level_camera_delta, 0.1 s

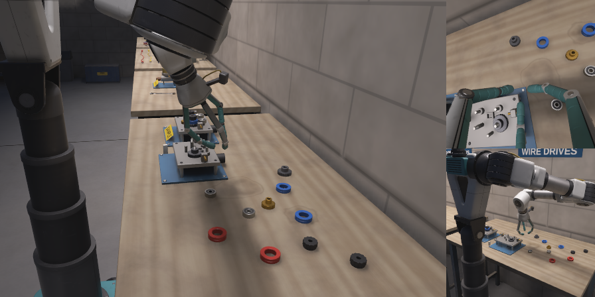R 0 341 869, 40 88 26, -42 43 -80, 30, tips 0 -22 200, 18 11 200, -18 11 199. Base. Camera 1281, 1 38 92, 100 -2 0

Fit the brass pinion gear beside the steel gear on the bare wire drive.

R548512452494502493499t500500500i500500500m500500501 B500500500
